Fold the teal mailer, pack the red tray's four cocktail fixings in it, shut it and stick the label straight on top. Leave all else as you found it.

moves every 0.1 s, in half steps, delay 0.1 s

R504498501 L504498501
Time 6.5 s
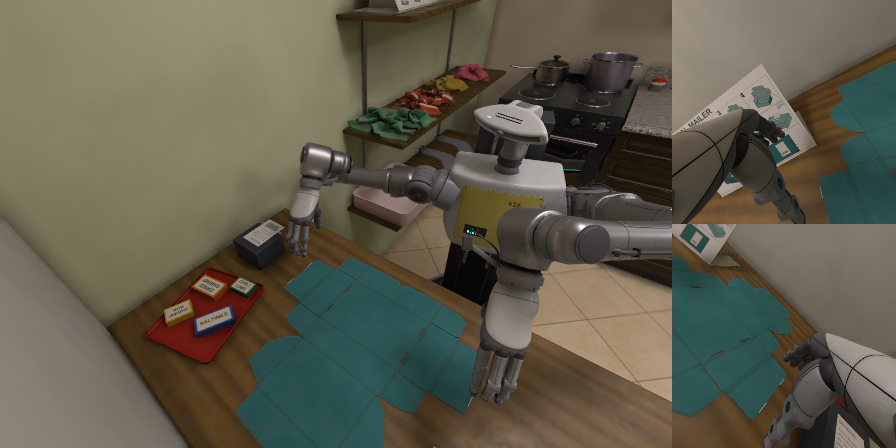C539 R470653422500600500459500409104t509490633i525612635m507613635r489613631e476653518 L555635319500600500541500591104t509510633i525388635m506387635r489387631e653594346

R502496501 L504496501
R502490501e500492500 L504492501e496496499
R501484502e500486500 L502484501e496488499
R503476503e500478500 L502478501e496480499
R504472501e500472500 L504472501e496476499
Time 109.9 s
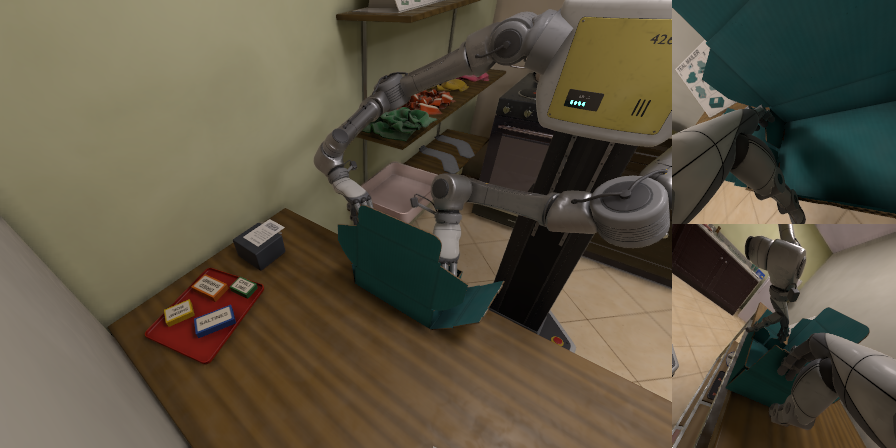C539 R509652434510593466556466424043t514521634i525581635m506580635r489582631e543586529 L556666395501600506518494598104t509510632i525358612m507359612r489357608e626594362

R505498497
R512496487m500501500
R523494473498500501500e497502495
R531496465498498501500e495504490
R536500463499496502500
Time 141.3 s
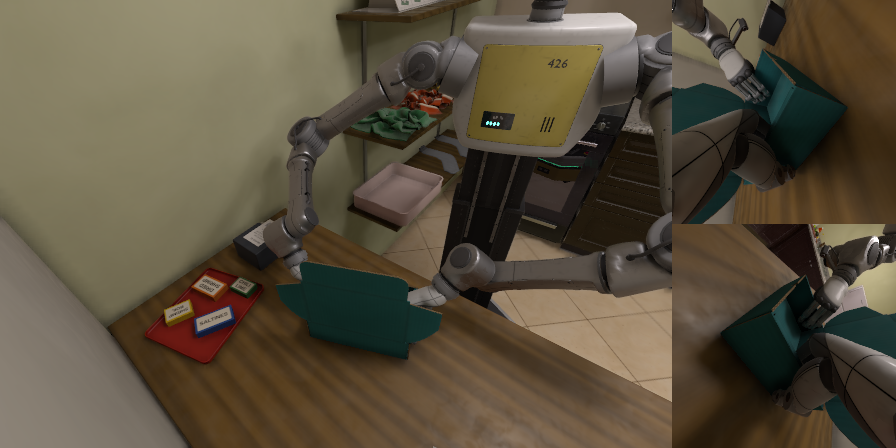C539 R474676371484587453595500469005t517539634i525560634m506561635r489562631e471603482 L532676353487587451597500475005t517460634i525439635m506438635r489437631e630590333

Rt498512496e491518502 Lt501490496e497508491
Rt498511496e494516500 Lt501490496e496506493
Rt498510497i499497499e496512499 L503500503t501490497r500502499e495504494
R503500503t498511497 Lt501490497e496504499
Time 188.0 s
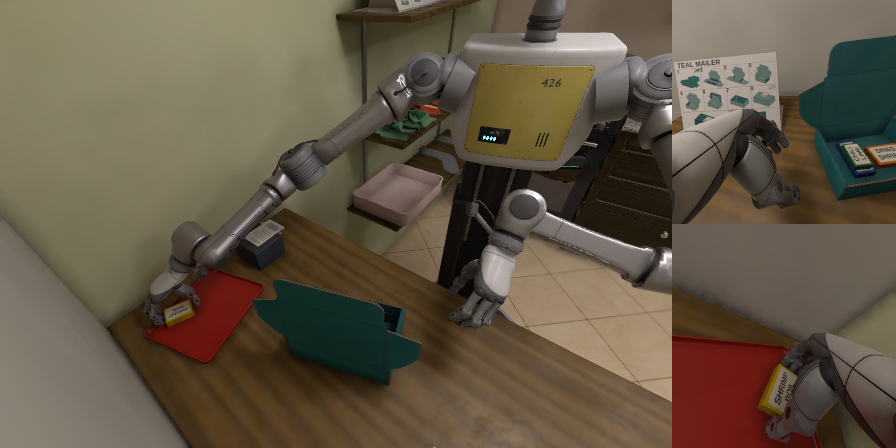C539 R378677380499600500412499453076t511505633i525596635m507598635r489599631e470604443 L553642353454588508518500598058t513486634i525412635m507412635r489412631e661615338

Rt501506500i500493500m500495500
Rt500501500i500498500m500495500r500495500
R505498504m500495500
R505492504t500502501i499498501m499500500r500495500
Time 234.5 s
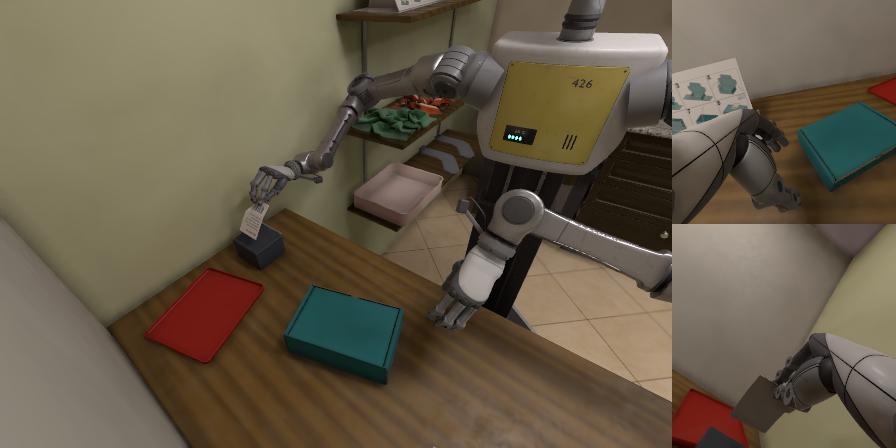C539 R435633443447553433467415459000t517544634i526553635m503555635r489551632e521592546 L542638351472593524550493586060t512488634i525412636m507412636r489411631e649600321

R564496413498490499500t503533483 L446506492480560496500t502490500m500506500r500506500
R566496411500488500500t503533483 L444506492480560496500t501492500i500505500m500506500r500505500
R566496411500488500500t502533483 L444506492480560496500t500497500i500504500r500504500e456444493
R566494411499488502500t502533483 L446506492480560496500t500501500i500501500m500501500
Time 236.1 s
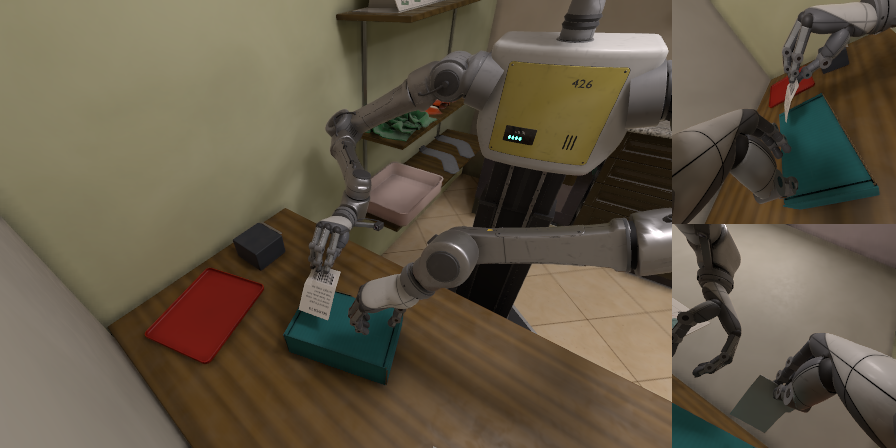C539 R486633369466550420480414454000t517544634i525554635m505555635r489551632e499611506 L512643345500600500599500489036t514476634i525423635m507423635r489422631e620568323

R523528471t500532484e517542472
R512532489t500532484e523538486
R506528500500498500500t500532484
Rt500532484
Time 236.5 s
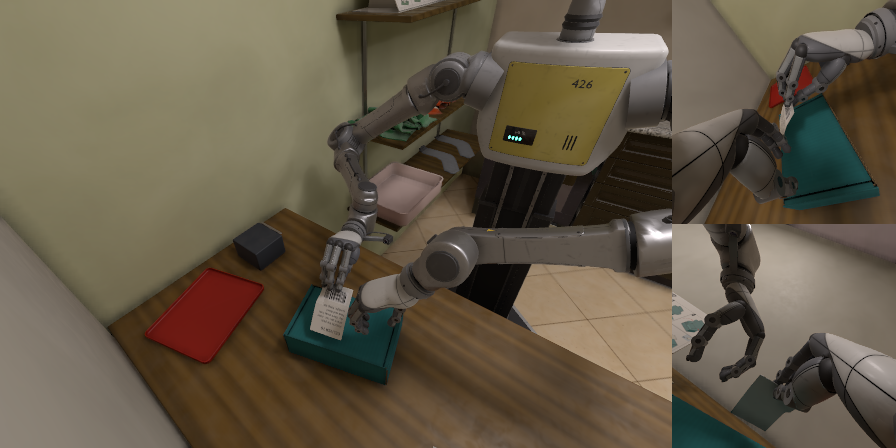C539 R490639364468550420481414453000t517544634i525554635m505555635r489551632e503618503 L512643345500600500599500489036t514476634i525423635m507423635r489422631e620568323

R502502501t499532484
Rt499532484
Rt499532484
Rt499532484
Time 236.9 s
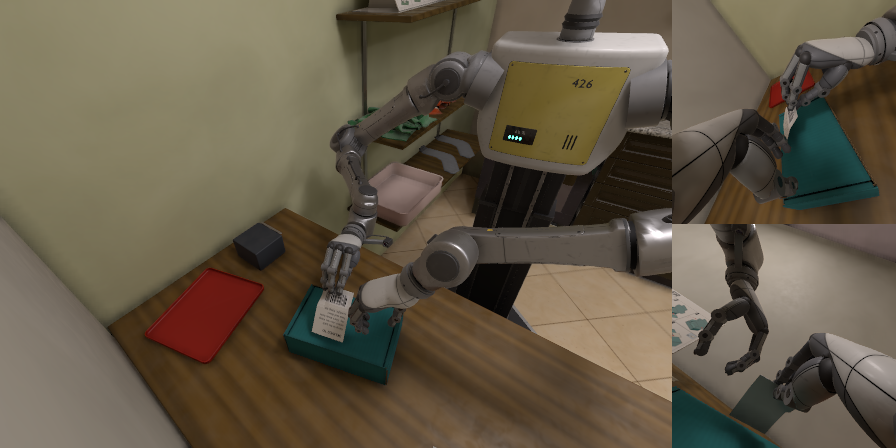C539 R490640364469550419481414453000t517544634i525554635m505555635r489551632e503618503 L512643345500600500599500489036t514476634i525423635m507423635r489422631e620568323

Rt499532484
R501496502t499532484 L506498502
Rt499532484
Rt499532484
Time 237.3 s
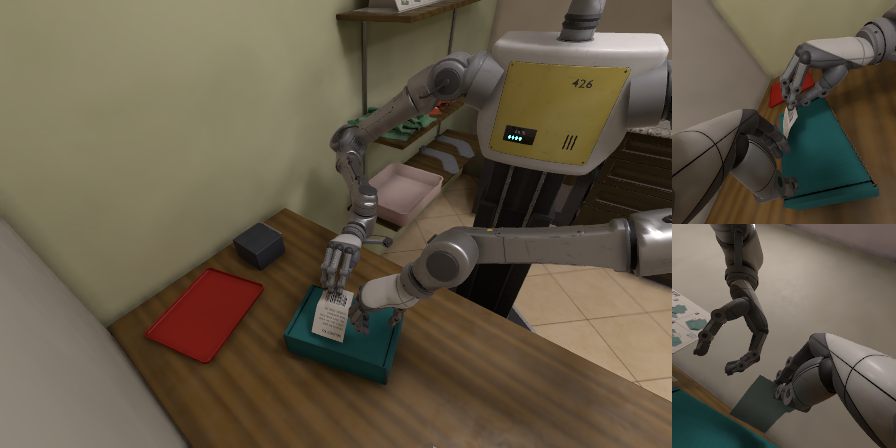C539 R490640364469550419481414453000t517544634i525554635m505555635r489551632e503618503 L512643345500600500599500489036t514476634i525423635m507423635r489422631e621568323

Rt498532484
Rt498532484m500487492
R504500501t498532484 L504496501
R505508504t498532484
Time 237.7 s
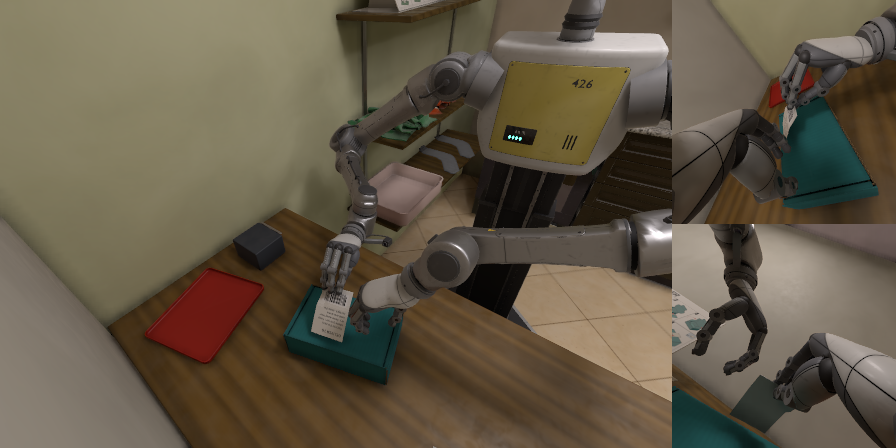C539 R490640364469550419481414453000t517544634i525554635m507555635r489551632e503618503 L512643345500600500599500489036t514476634i525423635m507423635r489422631e621568323

R505518506t498532484m498489494
R506524508t498532484m498489494
R509528513t498532484m499488493
R510528515t498532484m500487492
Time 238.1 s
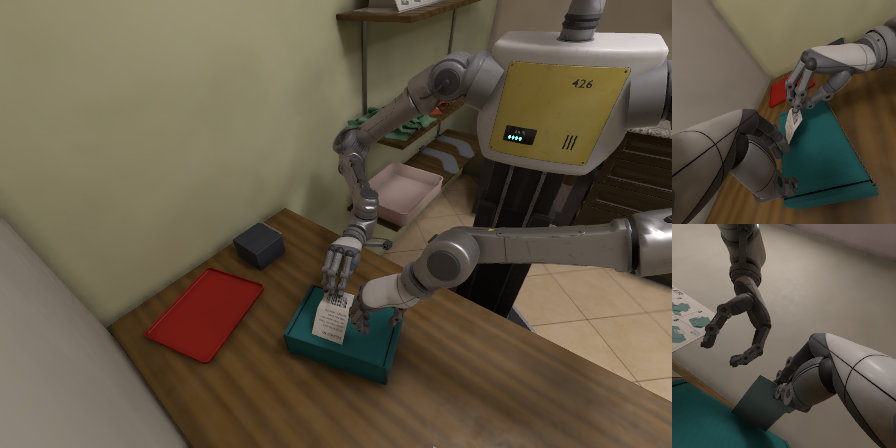C539 R491645366469550419481414453000t517544634i525554635m505555635r489551632e507621504 L512643345500600500599500489036t514476634i525423635m507423635r489422631e621568323

R511526520t498532484
R511526518t497532484m499488493
R509528517t498532484m496491495
R508530515t498532484
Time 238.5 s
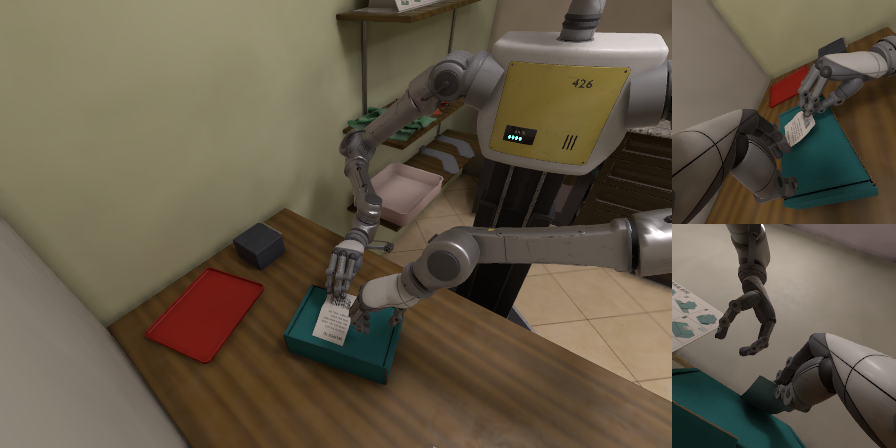C539 R493651369469550419481414453000t517544634i525554635m509555635r489551632e512625508 L512643345500600500599500489036t514476634i525423635m507423635r489422631e621568323

R507530512t498532484m497489494
R505528510t497531484m499487492
R506522508t497531484
R505514506t497531484m498489494
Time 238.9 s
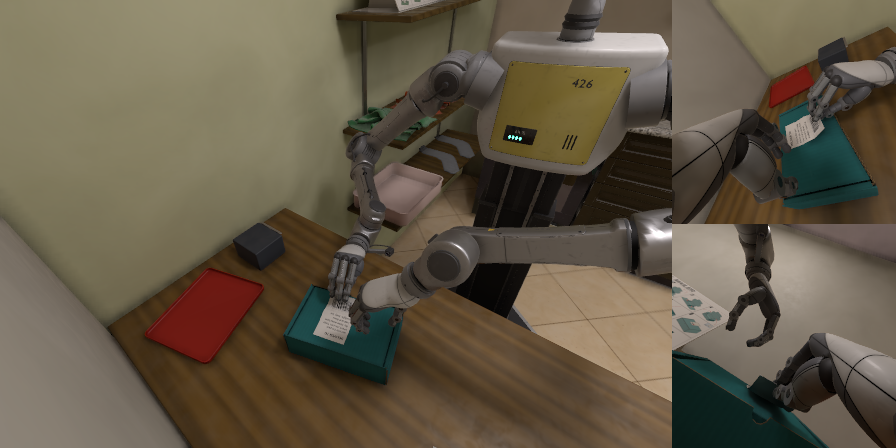C539 R493657371469550419481414453000t517543634i525553635m509554635r489551632e517629509 L512643345500600500599500489036t514476634i525423635m507423635r489422631e621568323

Rt497532484m496491495
Rt497532484r500494497
Rt497532484m497489494
Rt497532485m500487493
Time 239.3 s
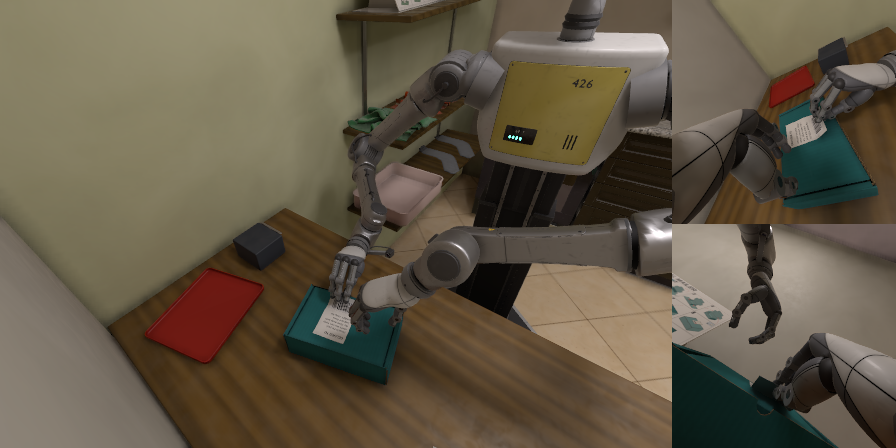C539 R493658371469550419481414453000t517543634i525553635m505555635r489550631e518629509 L512643345500600500599500489036t514476634i525423635m507423635r489422631e621568323

Rt497532485m501486492r500497498
Rt497532484m502485491 L488506507
Rt497532484r500499499 L458518515
Rt497532484m501487492 L429532521
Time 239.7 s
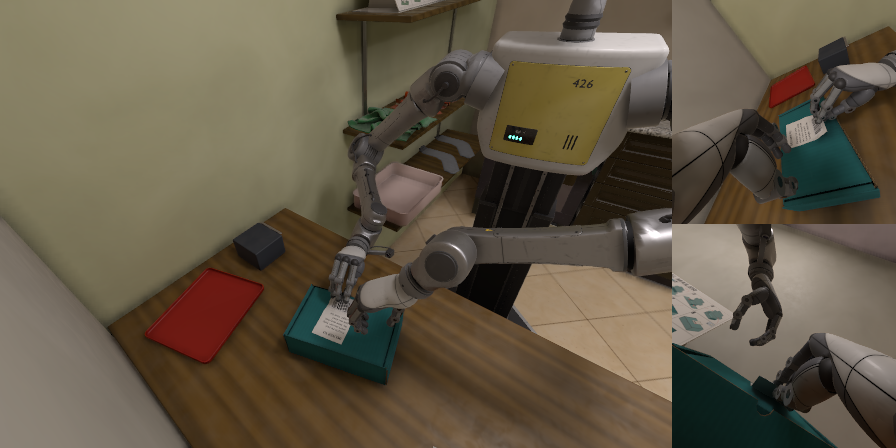C539 R493658371469550420481414453000t517543634i525553635m507554635r488549630e518629509 L508645346500600500599500489036t514476634i525423635m507423635r489422631e617570326

Rt497532484m499489494 L411538526500498500500
Rt497532484 L413542526
Rt496532484 L426542524498498501500
Rt496532484m497491495 L447540518
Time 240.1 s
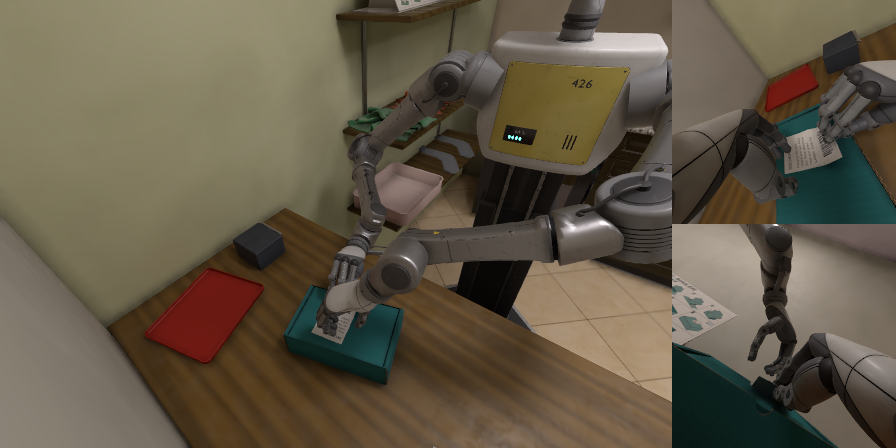C539 R493658372469550419481414453000t517543634i525553635m509554635r488549630e517629509 L491654351501600501599499490036t514476634i525423635m507423635r489422631e600577342

Rt496532484 L467536511
Rt496532484 L486530504
Rt496532484m498489494 L499524502
Rt496532484 L506518500
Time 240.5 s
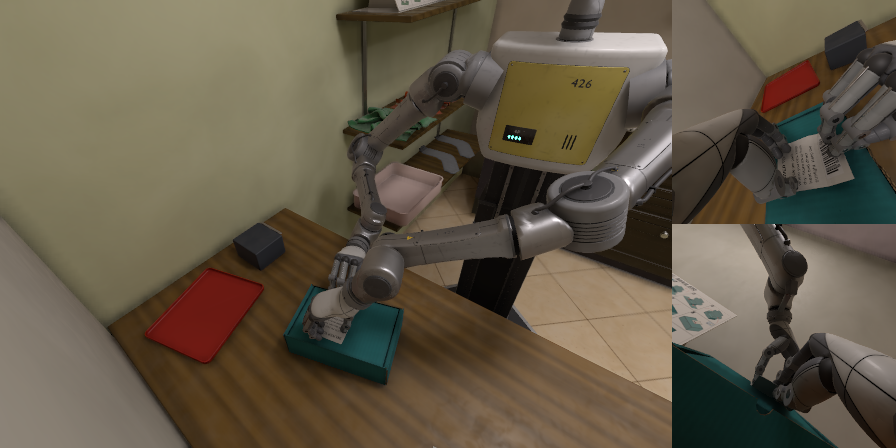C539 R493658372469550419481414453000t517543634i525554635m508554635r488549630e517629509 L486660352500600500599500490036t514476634i525424635m507424634r489422631e595582351

Rt496532484 L509518498
Rt496532484m497491495
Rt496532484r501500500 Lt500496500i500502500m500500501
Rt496532484m497490494 Lt500491499i499505499m500501500
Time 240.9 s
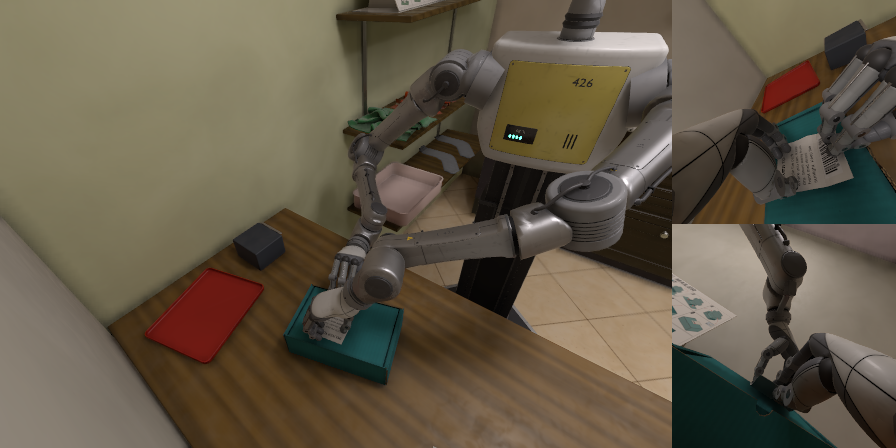C539 R493657372469550419481413454000t517543634i525554635m508554635r489549630e518629508 L486660352499600500599501490036t514475634i525423635m507424634r489422631e595583351

Rt496532484m498489493 Lt501490498m500502500
Rt496532484 Lt501490498
R502498499t497517493i497489495m499494497 L506518500t500493499i500501500
R501494498t500501500i500501500m499500500 Lt500497500m500501501
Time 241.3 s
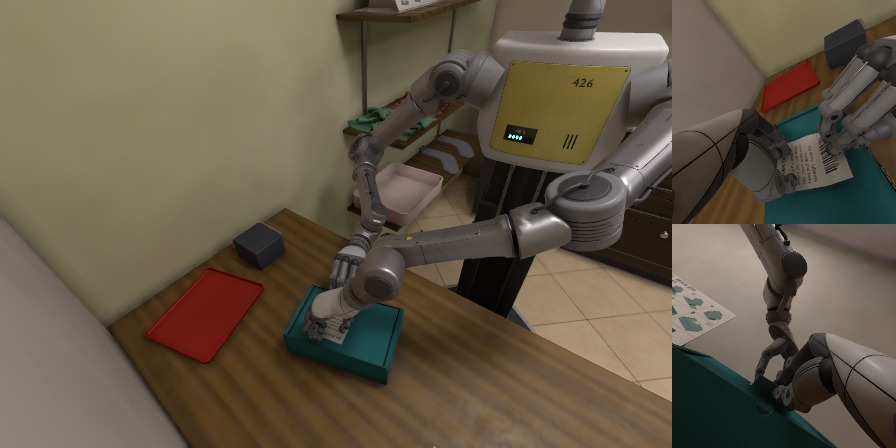C539 R493657371469550419481413453000t517543634i525554635m507554635r489549630e517629509 L486660352500600500599500490029t515471633i524428634m507425634r489422631e595583351

R501490498t500499500m500501500r500501500 Lt500498500i500499501m500500501
R501490496 Lt500499500i500498501
R501490496500498500500i500501500m500501500r500502500 Lt499500501
R499490496t500500499m500502500r500502500 Lt499501501i500497501m500499501
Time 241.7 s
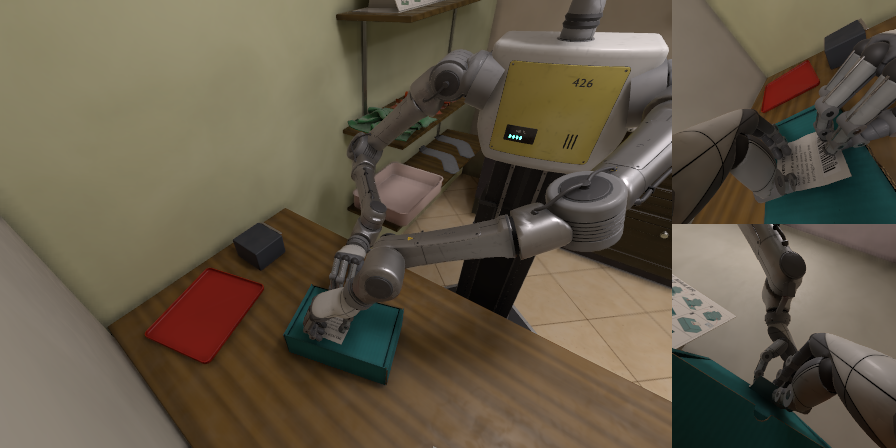C539 R493656371469550419481414453000t517541634i525555636m507555635r489550630e516628508 L486660352499600500599501490029t515471633i524428634m507425634r489422631e595583351

R499490496t499496499i500505500m500506500r500506500
R501490496t499491500i500510500m500510500r500508500 Lt499502501
R501492498t498487500i500513500m500512500r500512500 Li501496501
Rt498485499i500513500m500512500r500515501 Lt499503501
